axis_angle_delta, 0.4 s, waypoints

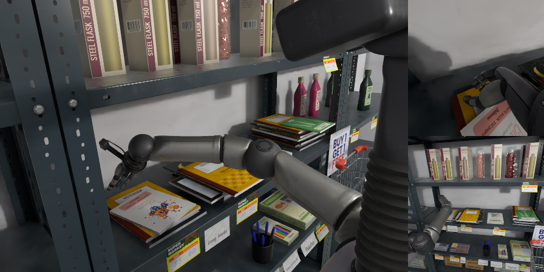R 730 -2 70, 39 52 -76, 67 -73 -15, 27, tips 13 20 104, 18 59 105, 3 60 105, -11 60 102. Base. Camera 6 323 459, 68 -66 -32, -71 -70 -5

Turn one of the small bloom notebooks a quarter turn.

position: 3.8 -0.4 -0.8; rotation: -0.39 -0.27 0.88 10.3; gripper: 2.7; thumb: 0.0 0.0 0.0; index: 0.0 0.0 0.0; middle: 0.0 0.0 0.0
base: 0.0 0.0 0.0
